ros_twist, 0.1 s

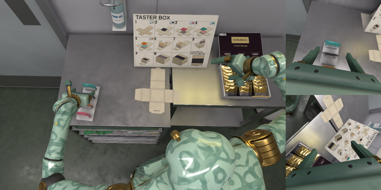R 386 -321 1142, 48 29 -83, 60 58 55, 110. L 577 281 979, 58 -31 -75, -47 -88 0, 86. Base. Camera 117 144 1934, 33 -13 -93, -35 -94 0

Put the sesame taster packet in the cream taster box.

right_twist: {linear: {x: -0.037, y: 0.107, z: -0.040}, angular: {x: 0.47, y: 0.96, z: -1.31}}
right_gripper: {position: 0.110}
left_twist: {linear: {x: -0.002, y: -0.001, z: -0.009}, angular: {x: 0.00, y: 0.00, z: 0.00}}
left_gripper: {position: 0.086}
cmd_vel: {linear: {x: 0.000, y: 0.000}, angular: {z: 0.00}}
